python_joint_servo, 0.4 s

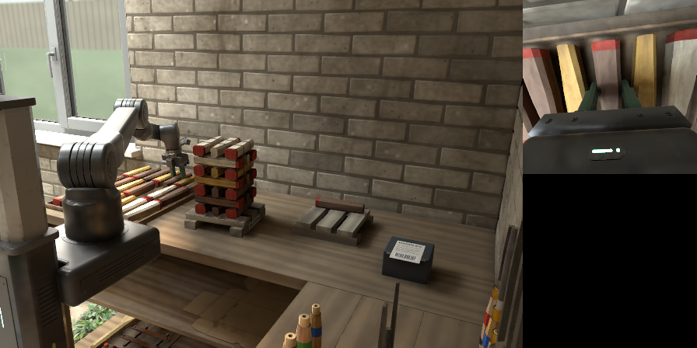R joints -29 89 15 -6 66 31, 807 321 28, 20 0 -98, 1 -100 0, 39. Torso joints 517. Base. Camera -689 -893 625, 84 45 -29, 48 -88 1
arm.servo_j([-0.511, 1.545, 0.270, -0.103, 1.150, 0.536])
arm.gripper.move(0.039)
torso.move(0.517)
base.move(0.000, 0.000, 0.000)

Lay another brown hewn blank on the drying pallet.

arm.servo_j([-0.504, 1.440, 0.334, -0.107, 1.194, 0.559])
arm.gripper.move(0.026)
